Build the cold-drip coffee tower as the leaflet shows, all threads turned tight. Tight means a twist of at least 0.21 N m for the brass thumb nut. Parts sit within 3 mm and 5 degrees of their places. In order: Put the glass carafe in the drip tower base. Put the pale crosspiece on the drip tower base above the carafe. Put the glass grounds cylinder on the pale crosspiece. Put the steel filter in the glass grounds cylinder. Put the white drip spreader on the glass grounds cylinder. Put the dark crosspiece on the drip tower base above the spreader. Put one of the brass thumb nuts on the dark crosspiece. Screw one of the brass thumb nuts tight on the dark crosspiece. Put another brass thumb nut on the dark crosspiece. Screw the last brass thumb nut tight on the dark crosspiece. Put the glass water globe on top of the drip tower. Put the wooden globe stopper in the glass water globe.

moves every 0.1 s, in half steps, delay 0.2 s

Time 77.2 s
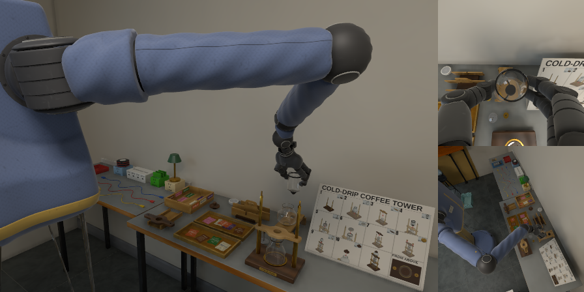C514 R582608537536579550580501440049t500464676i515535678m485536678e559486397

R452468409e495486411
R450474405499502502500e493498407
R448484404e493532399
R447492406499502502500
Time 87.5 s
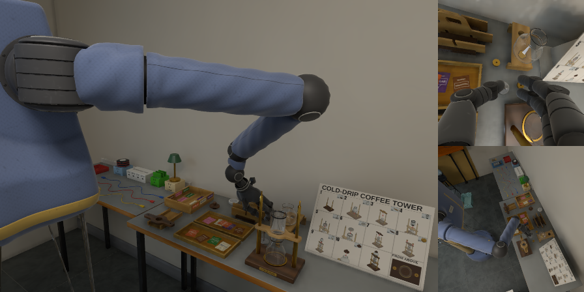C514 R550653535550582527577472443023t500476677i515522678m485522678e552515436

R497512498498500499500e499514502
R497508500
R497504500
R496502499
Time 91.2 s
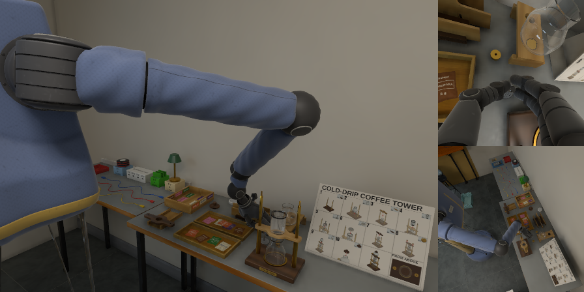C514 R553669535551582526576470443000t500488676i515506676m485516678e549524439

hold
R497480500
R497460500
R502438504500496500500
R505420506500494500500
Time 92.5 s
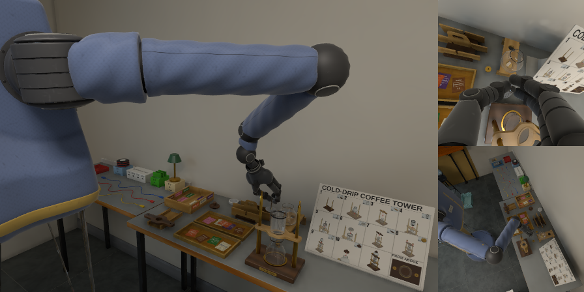C514 R559624528547582532583471452000t500488676i515505676m485516679e557493416

R503418426500494500500
R499428418500494500500e500464390
R490448410499492502500
R481468406499492502500
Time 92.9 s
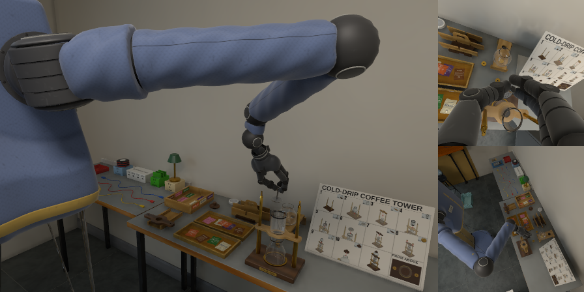C514 R560606511545582535585472456000t500488676i515505676m485516679e558483392

R474494413499492502500
R470516425499494502500
R472524446499496502500e494524439
R477522464499496502500e494516457
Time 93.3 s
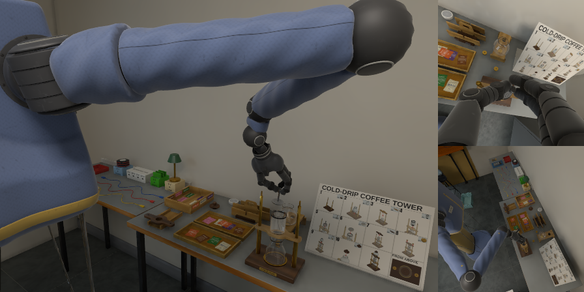C514 R555604492542583537588473461000t500488676i515505676m485516679e557485369

R483516478t500505498m500490496
R487510484500498500500
R491504489
R493504493
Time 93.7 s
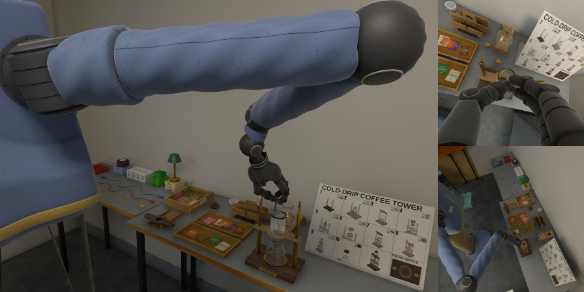C514 R551609486540583538589473463000t500488676i515505676m485516678e556487363

R493502495
R495500497
hold
hold
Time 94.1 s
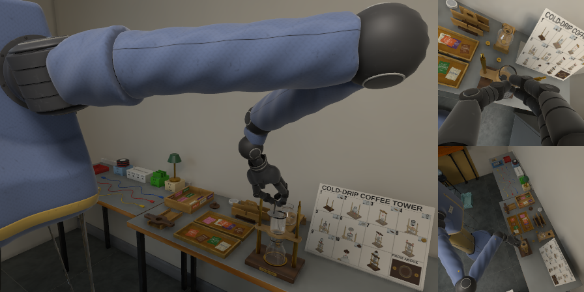C514 R551610485540583538589474463000t500488676i515505676m485516678e556488362

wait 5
R504498512
R512498528498500499500
R518500540497500498500
R522502545497500498500
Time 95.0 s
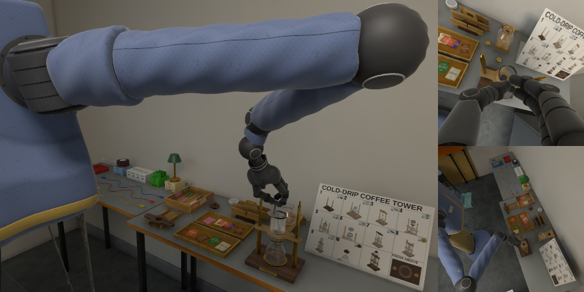C514 R552610487540583538589473463000t500488676i515505676m485516678e557488365

R519504536497500498500e505494538
R509506521e503496524
R501510508e503512510
R498518499e503520500
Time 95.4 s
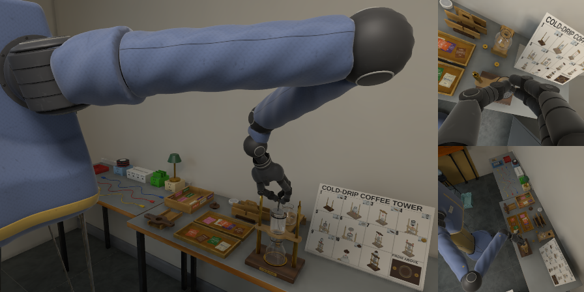C514 R557611495541584536589471464000t500488676i515505676m485516678e558486375

R498520499
R497522500
R496522502
R494520501
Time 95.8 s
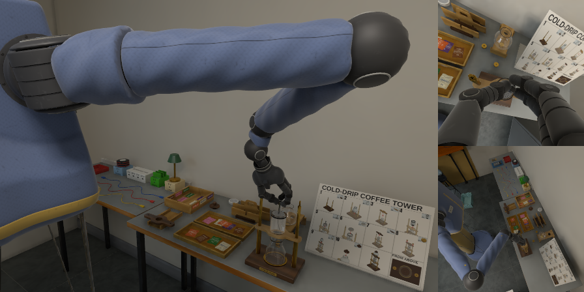C514 R557616495542584536589471464000t500488676i515505676m485516678e558490376

R496516499
R497512500
R497506500
R496502499
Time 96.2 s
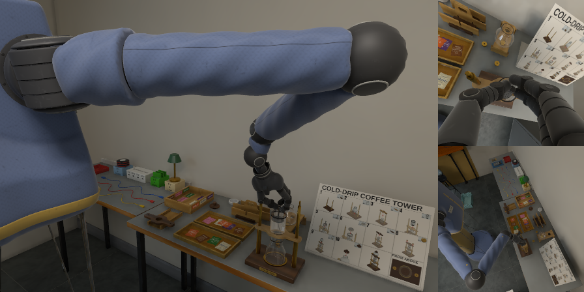C514 R557621495542584536589471464000t500488676i515505676m485516678e559492377

hold
hold
hold
Rt500503499m500495498
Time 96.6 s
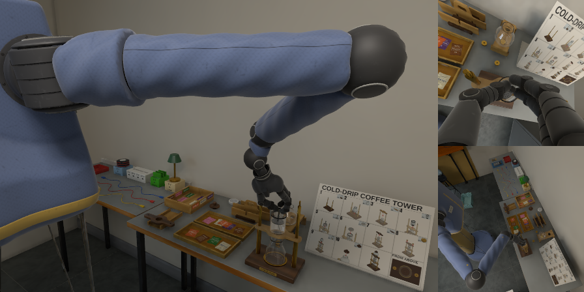C514 R557622495542583536589471464000t500488676i515505676m485516678e559493377

Rt500501500m500499500
Rt500498500i500502500m500502500
Rt500497500i500503500m500503500
Rt500496499i500505500m500504499
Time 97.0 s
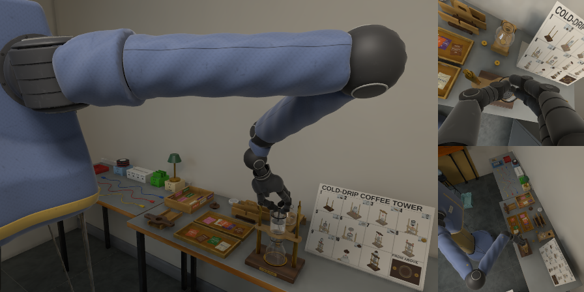C514 R557622495542583536589471464001t500487677i515505676m485517679e559493377

Rt500496500
Rt500496500i500507501m500501500
R497498500i500507502m500498500
Ri500506502
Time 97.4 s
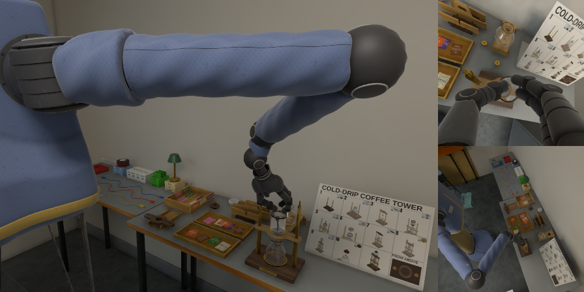C514 R557622495542583536589471464010t500482676i515511676m485520678e559493377

Ri500504502
hold
hold
R489484492i500501500
R479470485t500496500i500505500m500504500
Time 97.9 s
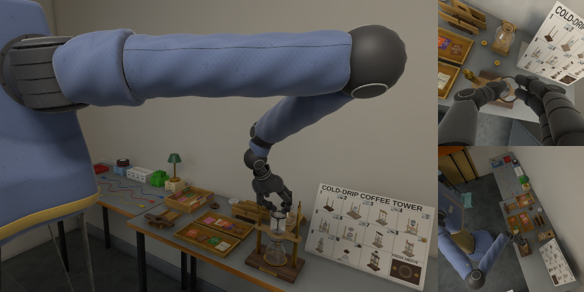C514 R557622495542583536589471464014t500481676i515517678m485518678e559493377

R466464478503506502500t500487500i500513500m500512500
R455466478507516507500t500480500i500521500m500520500e498488486
R436480479514534515500t500477500i500523500m500522500e499494504
R423496484523550523500m500516500e503506520
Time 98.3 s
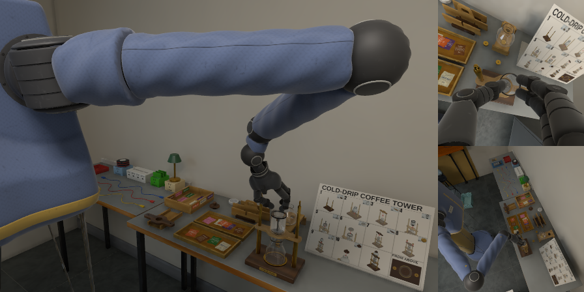C514 R552617492541583536588474460029t500473677i515525678m485525678e558490373

R422506499528558527500e504514532
R429512513528560530500e504520542
R441516534531562532500e506524553
R450518553533566533500e504528564
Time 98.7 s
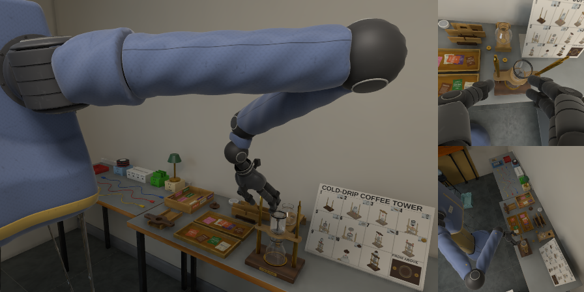C514 R537616490540584536569498427067t500454677i515544678m485543678e559492382

R458516576535568534500e501532574
R465518591535568537500e501536572
R472518598532566538500e497538569
R479516603532564538500e494540567
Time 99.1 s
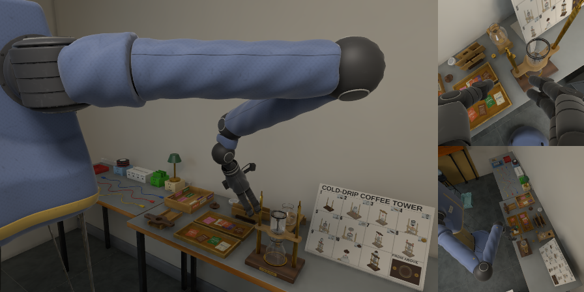C514 R527621503537585538521532408068t500454677i515544678m485544678e559498400

R482518605528566537500e490540569
R485516604523566541500e486538571
R487514608518568540500
R488522604514568539500
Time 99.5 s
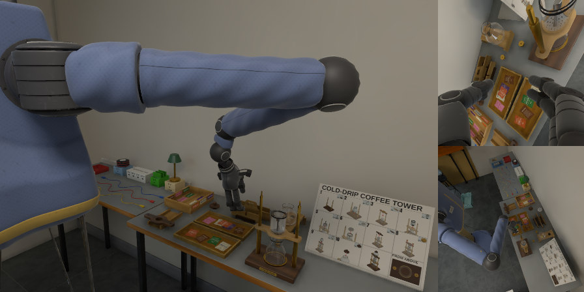C514 R523625527532587538463549421068t500454677i515544678m485544678e557506418

R491516606511568540500
R491516606507570539500
R492518607502574538500e461542597
R492518607499574536500e452536606
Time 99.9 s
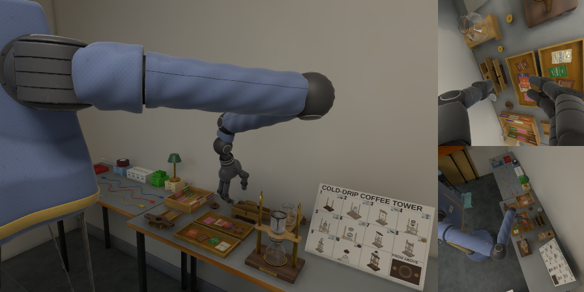C514 R521630550523592532416535458068t500454677i515544678m485544678e551516438

R494514601495570531500
R494512591493566527500
R495510573493554520500
R498508555494540513500
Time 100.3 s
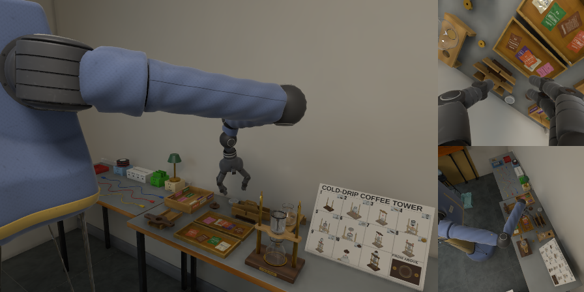C514 R520635573511598519401510510068t500454677i515544678m485544678e539523461

R498506538494528508500
R496502527498520506500
R497500518498514503500
R499498512499510502500
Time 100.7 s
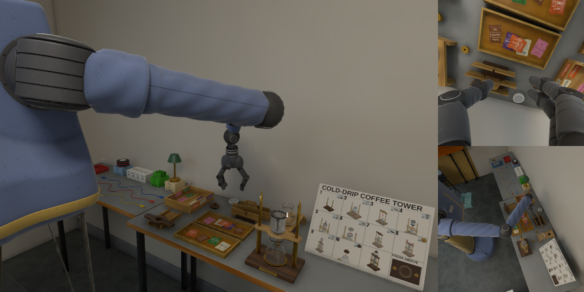C514 R520637585505599511408500538068t500454677i515544678m485544678e531527472

R496498509500506500500
R497498505500504500500
R497498505
hold
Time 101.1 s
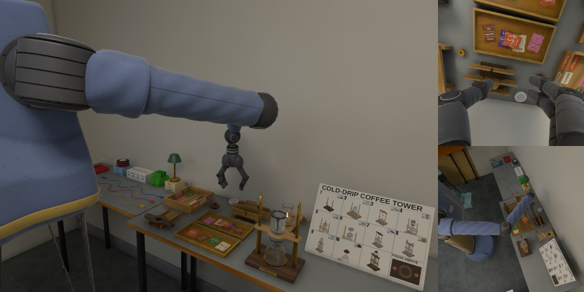C514 R520638587504599510411499545068t500454677i515544678m485544678e529527475

hold
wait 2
B501501500
B506508499
B515519498
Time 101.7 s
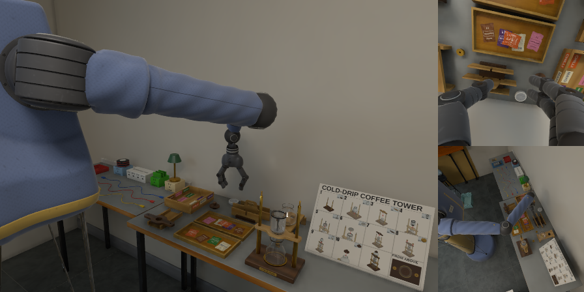C514 R520638588504599510411499545068t500454677i515544678m485544678e529527476

B524529497
B530537496
B533540496
B532539497
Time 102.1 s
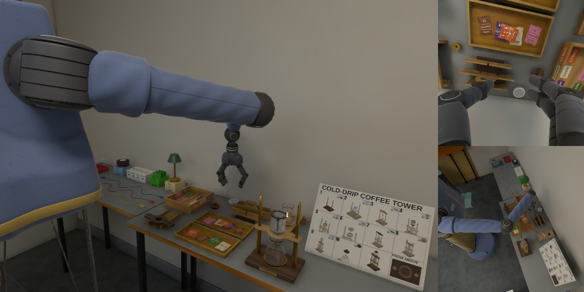C514 R520638602504599510411499546068t500454677i515544678m485544678e527528490

B527534497
B519524498
B510512499
hold
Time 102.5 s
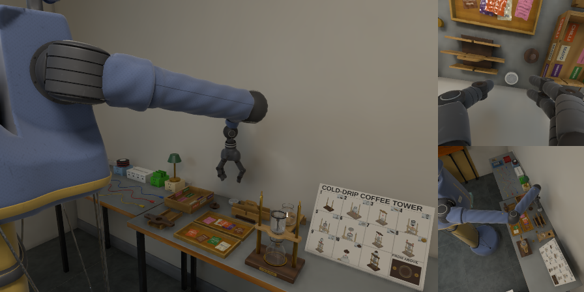C514 R519639619504599509412500547068t500454677i515544678m485544678e527527506

hold
hold
hold
hold
